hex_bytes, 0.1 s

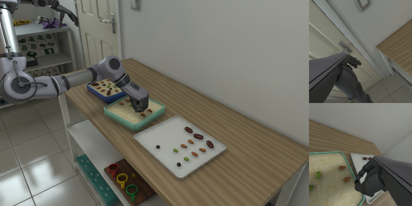R -58 531 839, 1 100 0, 99 -1 -14, 1, tips 15 35 124, 21 58 126, 5 43 71, -11 40 63, -27 38 57. L -574 363 1620, 0 100 0, -80 0 -60, 96, tips 15 12 123, 26 -105 124, 5 -106 125, -16 -106 122, -40 -102 103. Base. Camera 613, 0 51 86, 100 -1 0

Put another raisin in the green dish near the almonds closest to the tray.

88C77C8387F9801872FFF800800800800800800800800800800800800800800800800800800800800800000800800800800800800800800800800800800800800800800800800
